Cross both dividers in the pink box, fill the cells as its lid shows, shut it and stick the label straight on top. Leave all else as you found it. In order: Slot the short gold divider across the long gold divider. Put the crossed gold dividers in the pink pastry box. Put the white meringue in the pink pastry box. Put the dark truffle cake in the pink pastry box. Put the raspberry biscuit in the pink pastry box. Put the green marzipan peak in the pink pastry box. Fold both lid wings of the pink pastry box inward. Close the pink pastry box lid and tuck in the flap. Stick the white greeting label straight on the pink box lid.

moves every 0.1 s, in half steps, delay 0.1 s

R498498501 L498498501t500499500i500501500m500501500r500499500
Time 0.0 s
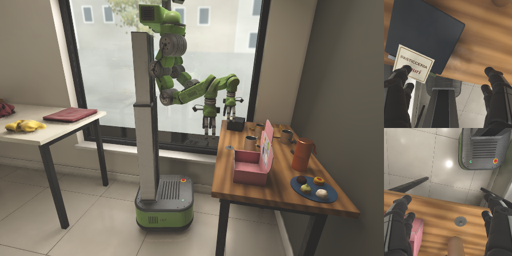C521 R522596493500600500497500600126t518426647i518574647m482574647r482426647e466560538 L565601575500600500503500400126t518574647i518426647m482426647r482574647e500554614

R498498501 L498492513500492500500t500494500i500506500m500506500r500494500
L500482534500478500500t500488500i500512500m500512500r500488500
L499470556500462500500t500489500i500512500m500512500r500488500
L499462573500450500500t500491500i500511500m500511500r500489500
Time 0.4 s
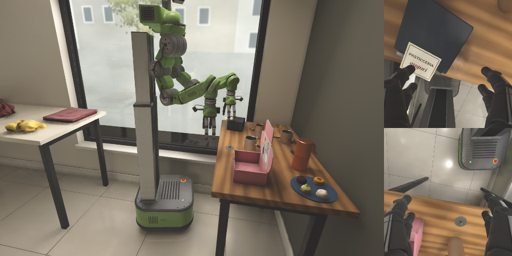C521 R522596493500600501497499600126t518426647i518574647m482574647r482426647e466560538 L565599579500600500513500401114t518565647i518435647m482435647r482565647e499554615

L499456585500442500500t500494500i500511500m500511500r500489500
Re500502500 L499454590500438500500t500495500i500511500m500511500r500489500e486478533
L500456587500438500500t500495500i500511500m500511500r500489500
L500458581501442502500t500493500i500511500m500511500r500489500
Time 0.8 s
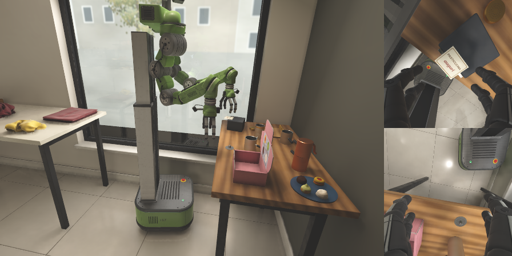C521 R522596493500600500497500600126t518426647i518574647m482574647r482426647e466560538 L565590596501600499552499415092t518557647i518448647m482448647r482552647e496552621

L500464570503450501500t500492500i500511500m500511500r500489500
L498470554503462501500t500491500i500512500m500512500r500488500
L498482535503476501500t500491500i500512500m500512500r500488500
Lt500491500i500512500m500512500r500488500
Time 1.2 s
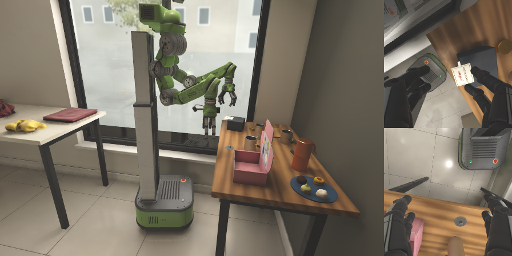C521 R522596493500600500497500600126t518426647i518574647m482574647r482426647e466560538 L565583609500600500577500436070t518547647i518461647m482461647r482539647e495548626

L499498504500498500500t500492500i500512500m500512500r500488500
Lt500490500i500513500m500513500r500487500
Lt500488500i500506500m500506500r500494500
Lt500488500i500506500m500506500r500494500
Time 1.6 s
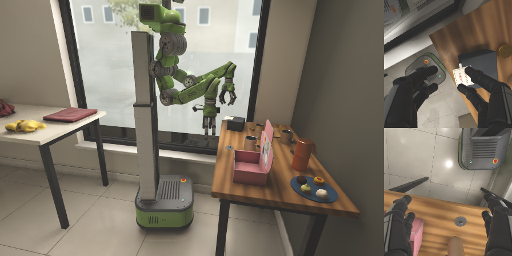C521 R522596493500600500497500600126t518426647i518574647m482574647r482426647e466560538 L566583610500600500578500437044t518536647i518475647m482475647r482525647e495547626

Lt500487500i500504500m500504500r500496500
Lt500495499i500509498m500509498r500491498 B503497495
Li500502500m500501500r500499500 B511489484
Lt500497500i500499500 B521478469
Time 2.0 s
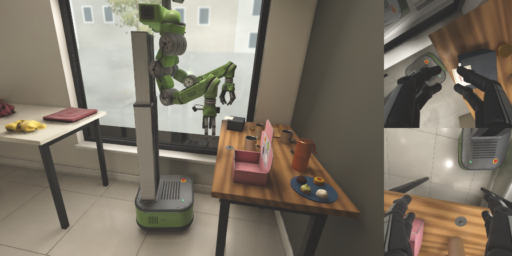C521 R522595492500600500498500600126t518426647i518574647m482574647r482426647e466560538 L566583609500600499577500437025t518523647i518482646m482482646r482518646e496547626

Li500498500m500498500r500502500 B530468455
Li500499500m500499500r500501500 B537460444
B542455437
B544452433
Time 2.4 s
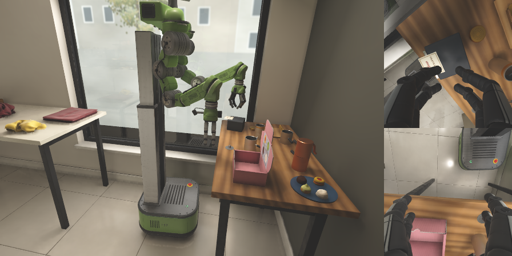C521 R522595470500600500511500599126t518426647i518574647m482574647r482426647e472560524 L582583580500600499568500427023t518520647i518481646m482480646r482520646e512547609

B543452434
B540455437
B536461445
B529469456
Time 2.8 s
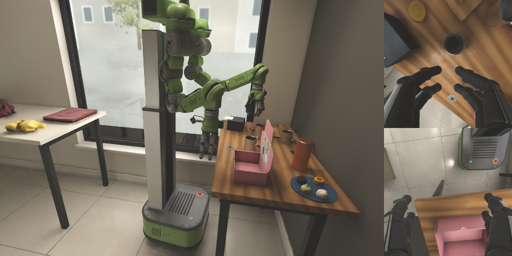C521 R518596438500600501529499596126t518426647i518574647m482574647r482426647e479560502 L597583535500600500554500416023t518520647i518480646m482480646r482520646e533547577

B520479469
B510490484
hold
hold
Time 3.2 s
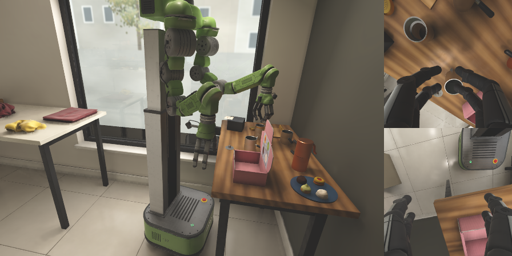C521 R514596425500600501537499593126t518426647i518574647m482574647r482426647e480560491 L600583516500600501547501412023t518520647i518480646m482480646r482520646e541547560

hold
hold
hold
hold
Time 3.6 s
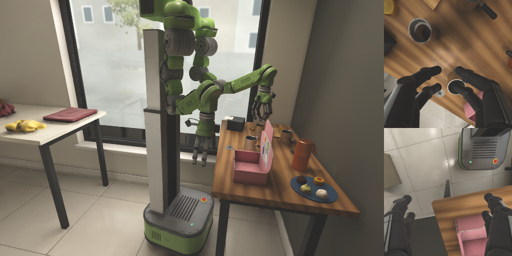C521 R514595428500600500536500593126t518426647i518574647m482574647r482426647e480560491 L600583519500600499547500412023t518520647i518480646m482480646r482520646e541547560

hold
hold
hold
L520500525500492500500
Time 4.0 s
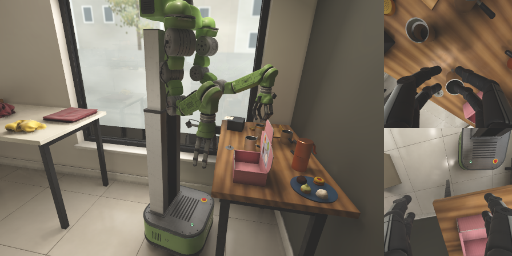C521 R514596427500600501536500593126t518426647i518574647m482574647r482426647e480560490 L600583517500600500547500412023t518520647i518480646m482480646r482520646e541547560

L545502543500482500500e520488508
L571504561500472500500
L584504572500466500500
L591508580500460500500
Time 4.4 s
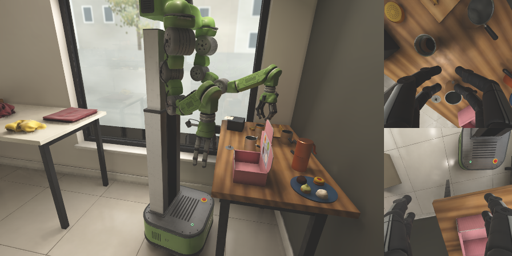C521 R514596427500600500536500593126t518426647i518574647m482574647r482426647e480559490 L611584527499600500559500419023t518520647i518480646m482480646r482520646e545546561

Re500502500 L594510583499454498500e557486516
L591518586501448497500
L586526586501444497500
L580540586501448497500
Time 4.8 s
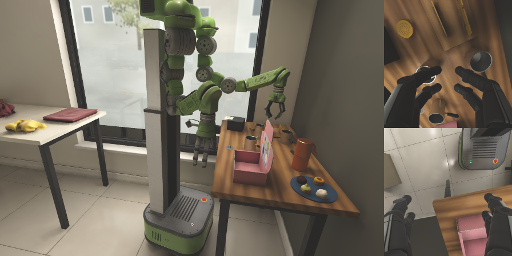C521 R514596427500600500536500593126t518426647i518574647m482574647r482426647e480560490 L630587543499600500583501444023t518520647i518480646m482480646r482520646e557544564

L577550583501456497500
L571558578501464497500
L566558570501472497500
L552550556499480496500
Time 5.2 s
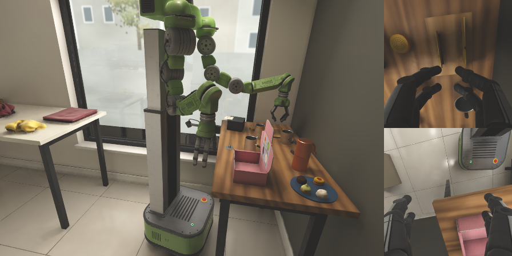C521 R514596427500600500536500593126t518426647i518574647m482574647r482426647e480560490 L646598560499600500596501471023t518520647i518480646m482480646r482520646e569545569

L538538541499486496500
L519520523501492497500
hold
hold
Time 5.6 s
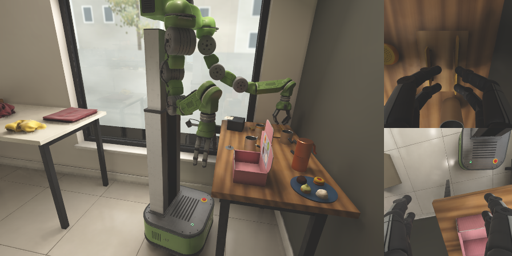C521 R514596427500600500536500593126t518426647i518574647m482574647r482426647e480560490 L653605567499600500598501479023t518520647i518480646m482480646r482520646e576543572

L497498499
L494500500
L478508504
L458516509499498498500
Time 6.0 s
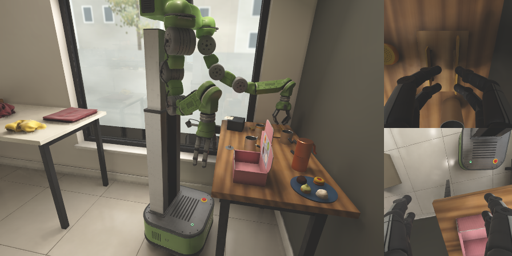C521 R514596427500600500536500593126t518426647i518574647m482574647r482426647e480560490 L652605567500600500598500479023t518520647i518480646m482480646r482520646e576544572

L447522511
L447526511500496500500
L460534508e467534503
L478540504
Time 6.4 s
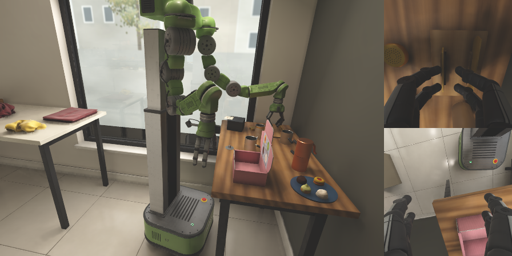C521 R514596427500600500536500593126t518426647i518574647m482574647r482426647e480560490 L643610569501600500598499481023t518520647i518480646m482480646r482520646e566550573

L492536501500500500500
L498526501
hold
hold
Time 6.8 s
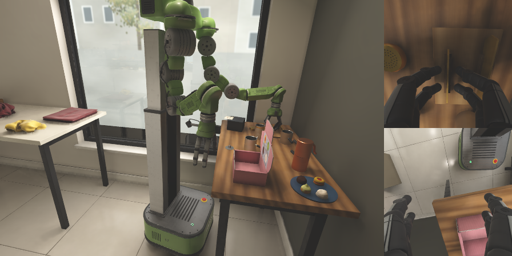C521 R514596427500600500536500593126t518426647i518574647m482574647r482426647e480560490 L641617569500600500598500481023t518520647i518480646m482480646r482520646e564554574

L498498501
hold
Lt500497500i500502500m500503500r500498500
Lt500494500i500505500m500505500r500495500
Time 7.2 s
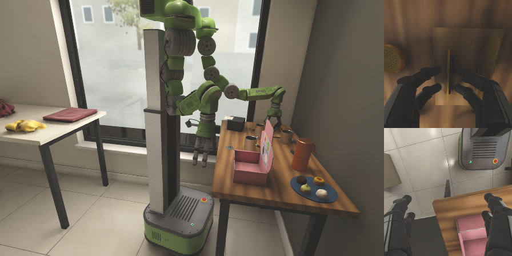C521 R514596427500600500536500593126t518426647i518574647m482574647r482426647e480560490 L641617570501600500598499481023t518520647i518480646m482480646r482520646e563554574

hold
Lt500494500i500505500m500505500r500495500
Lt500494500i500505500m500505500r500495500
Lt500494500i500505500m500505500r500495500
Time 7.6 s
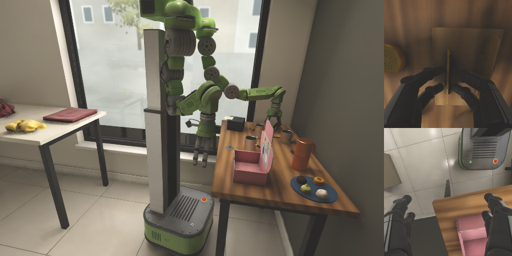C521 R514596427500600500536500593126t518426647i518574647m482574647r482426647e480560490 L641617570501600500598499481013t518514647i518485646m482485647r482515646e564554574

Lt500494500i500505500m500505500r500495500
Lt500494500i500505500m500505500r500495500
Li500505500m500505500r500495500
Lt500500499i500501500m500501500r500495500
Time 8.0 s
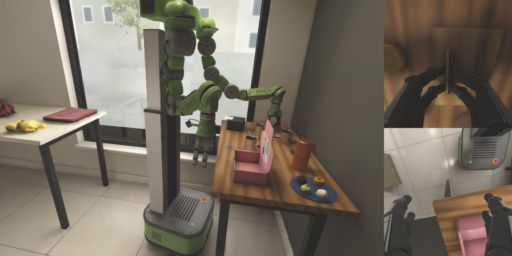C521 R514596427500600500536500593126t518426647i518574647m482574647r482426647e480560490 L641617570501600500598499481000t518507648i518490647m482491647r482509647e564554574

Lt500495498i500505498m500505498r500497499
Lt500491496i500511495m500511495r500491496
Lt500487494i500517492m500517492r500486492
Lt500487493i500517491m500517491r500485492
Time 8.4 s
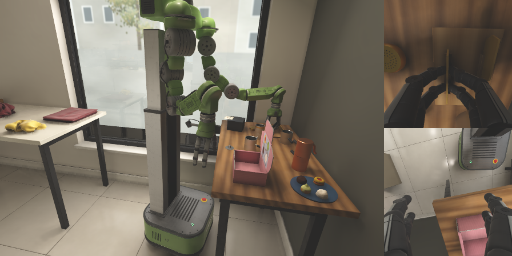C521 R514596427500600500536500593126t518426647i518574647m482574647r482426647e480560490 L641617570501600500598499481000t518506647i518491647m482492647r482507647e564554574

Lm500516492
L496496499t500488494i500516492r500487493
hold
hold
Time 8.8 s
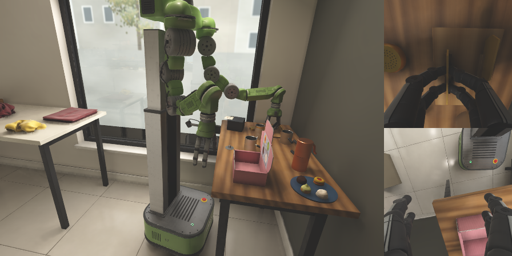C521 R514596427500600500536500593126t518426647i518574647m482574647r482426647e480560490 L641617569501600500598499481000t518506647i518492646m482492646r482506646e563554574

hold
L498484501
L498468501
L498448501
L500436500500504500500
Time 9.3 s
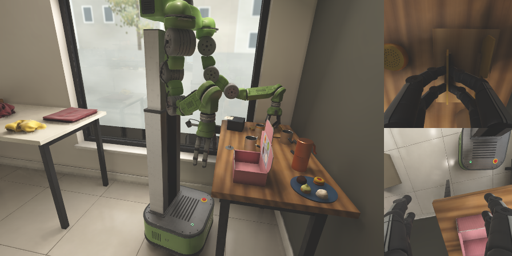C521 R514596427500600500536500593126t518426647i518574647m482574647r482426647e480560490 L641614569501600500598499481000t518505647i518492646m482493646r482506646e563554574

L510448498500528500500
L519472495500556500500
L526492495501574502500
L528498494502578499500
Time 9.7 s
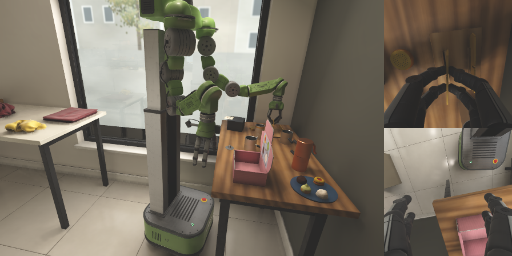C521 R514596427500600500536500593126t518426647i518574647m482574647r482426647e480560490 L643604569501600500593499463000t518505647i518492646m482493646r482506646e566550573

L528498496502578499500
L528498494500578500500
L526498495500578500500
L526498495499578498500
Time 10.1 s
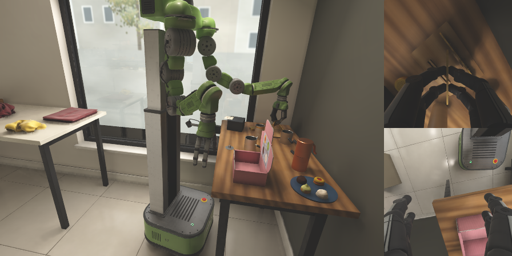C521 R514596427500600500536500593126t518426647i518574647m482574647r482426647e480560490 L649604568500600500559500419000t518505647i518492646m482493646r482506646e572545573

L528498494499578498500
L528496496499576498500
L524498496499568498500
L518498498499556498500
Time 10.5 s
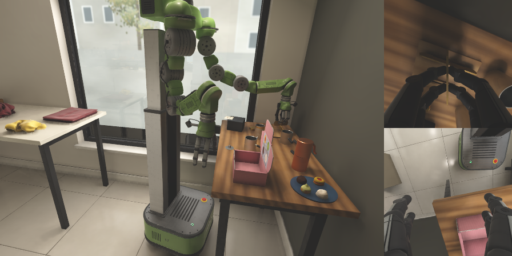C521 R514596427500600500536500593126t518426647i518574647m482574647r482426647e480560490 L655604567500600500508500400000t518505647i518492646m482493646r482506646e578540572

L510498498500534500500
hold
hold
hold
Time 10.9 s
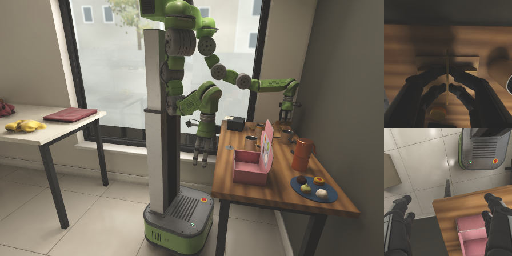C521 R514596427500600500536500593126t518426647i518574647m482574647r482426647e480560490 L658604566500600500480500402000t518505647i518492646m482493646r482506646e581538572

L497512499501500497500
L497526497502502499500
L497530497
L499524498
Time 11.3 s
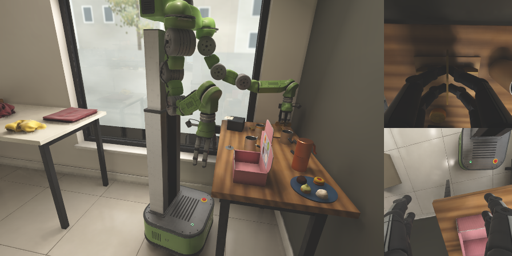C521 R514596427500600500536500593126t518426647i518574647m482574647r482426647e480560490 L658607566501600500480500402000t518505647i518492646m482493646r482506646e580539571

L498522501
L498520501
L498518501
L498516501
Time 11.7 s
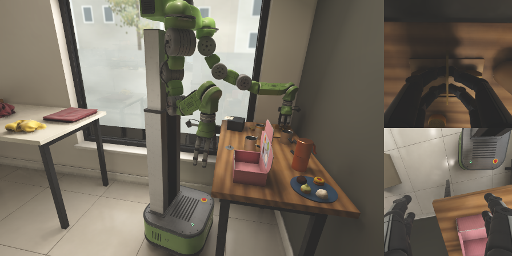C521 R514596427500600500536500593126t518426647i518574647m482574647r482426647e480560490 L658612566500600500480500402000t518505647i518492646m482493646r482506646e581539571

L497512499
L497504499
hold
hold
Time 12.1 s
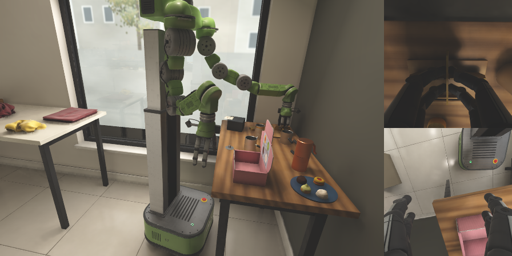C521 R514596427500600500536500593126t518426647i518574647m482574647r482426647e480560490 L658614566500600501480501402000t518505647i518492646m482493646r482506646e582539571

hold
hold
Lt500490495i500515493m500513494r500488495
Lt500496498i500506497m500506498r500495498
Lt500501500i500499500m500499500r500501500
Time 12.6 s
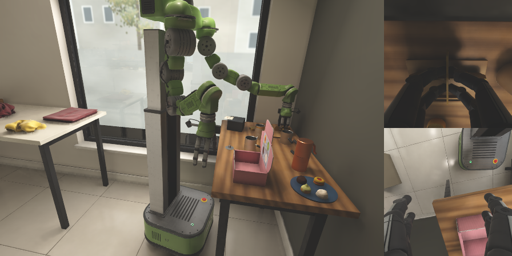C521 R514596427500600500536500593126t518426647i518574647m482574647r482426647e480560490 L658615566500600501480501402000t518505647i518492646m482493646r482507646e582540571

Lt500501500i500499500
Lt500502500i500498500m500498500r500501500
Lt500502500i500498500m500498500r500502500
Lt500505500i500496500m500496500r500504500
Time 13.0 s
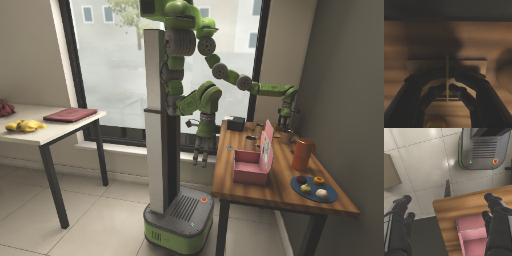C521 R514596427500600500536500593126t518426647i518574647m482574647r482426647e480560490 L658615566500600500480501402002t518508647i518490647m482491647r482508646e582540571

Lt500509500i500493500m500492500r500509500
Li500495500m500494500r500507500
hold
hold
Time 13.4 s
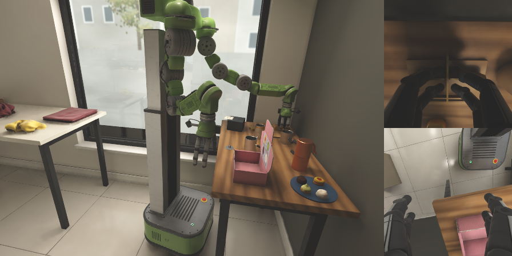C521 R514596427500600500536500593126t518426647i518574647m482574647r482426647e480560490 L658615566500600500480501402015t518516647i518484647m482485646r482515646e582540571

hold
hold
L498486501
L499472503499498498500
L499458503499478498500
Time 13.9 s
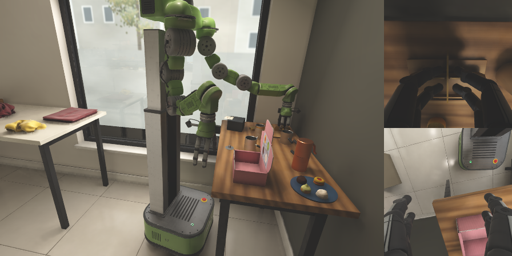C521 R514596427500600500536500593126t518426647i518574647m482574647r482426647e480560490 L658613566501600500480500402018t518517647i518483647m482483647r482517646e581539571

L497454503500452500500
L498464501500430500500
L498484501498418501500
L498496501498412501500
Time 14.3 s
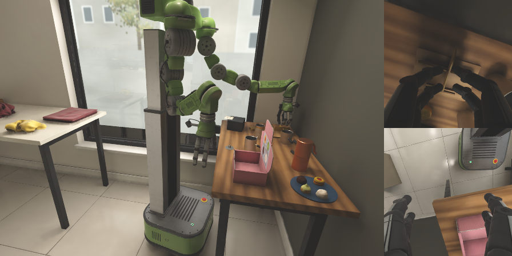C521 R514596427500600500536500593126t518426647i518574647m482574647r482426647e480560490 L658606566501600500516500401018t518517647i518483647m482483647r482517646e580539571

L498498501500412500500
L498498501500412500500
L498500501500412500500
L498504501500412500500
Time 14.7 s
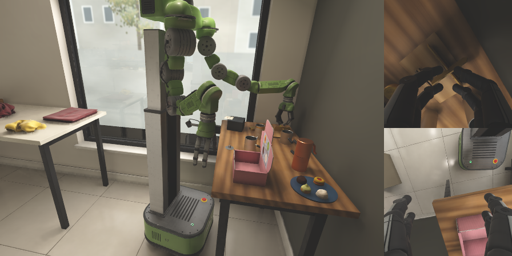C521 R514596427500600500536500593126t518426647i518574647m482574647r482426647e480560490 L658606566501600500571500430018t518517647i518483647m482483647r482517646e580540572

L497514499500414500500
L497530499500432500500
L498544501499456498500
L498546501499480498500
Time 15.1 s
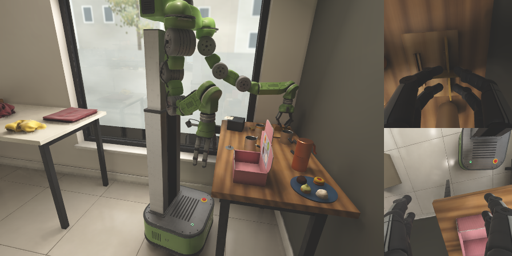C521 R514596427500600500536500593126t518426647i518574647m482574647r482426647e480560490 L658610566500600501597500476018t518517647i518483647m482483647r482517646e581541571

L498534501
L498518501500498500500
L498506501
hold
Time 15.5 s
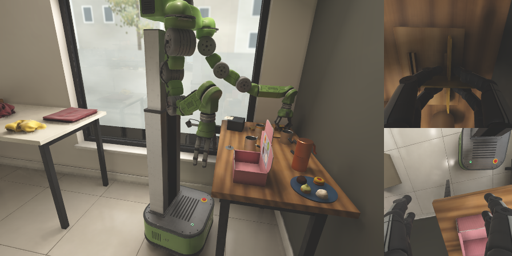C521 R514596427500600500536500593126t518426647i518574647m482574647r482426647e480560490 L658617566500600501598500482018t518517647i518483647m482483647r482517646e581542571

hold
Lt500498500i500502500m500502500r500499500
Lt500494500i500505500m500505500r500496500
Li500505500
Lt500494500i500505500m500505500r500496500
